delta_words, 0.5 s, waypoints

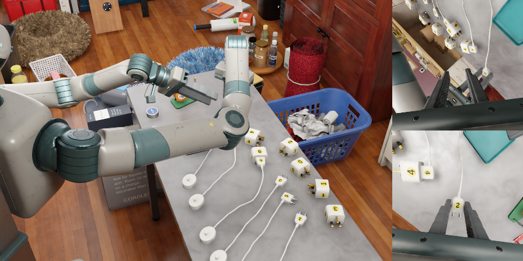R 102 1076 1387, -4 100 5, -85 -6 53, 31. L 24 960 1282, 85 52 4, -48 75 47, 37. Camera 1151, -2 65 76, 100 2 0

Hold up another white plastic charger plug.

R left 8 up 52 near 59 tipaway 8 cw 34 tipleft 22 close 12 L right 1 tipaway 0
